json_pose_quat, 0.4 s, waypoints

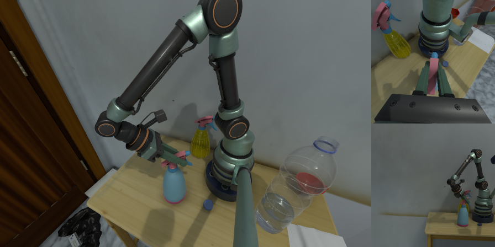R 145 116 181, -55 -44 -71, -62 79 -1, 17. Camera 16 380 524, 33 -75 -57, -91 -41 0
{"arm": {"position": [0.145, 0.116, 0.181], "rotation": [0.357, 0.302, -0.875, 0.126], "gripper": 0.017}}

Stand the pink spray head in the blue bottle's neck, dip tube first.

{"arm": {"position": [0.146, 0.116, 0.182], "rotation": [0.375, 0.300, -0.867, 0.131], "gripper": 0.000}}
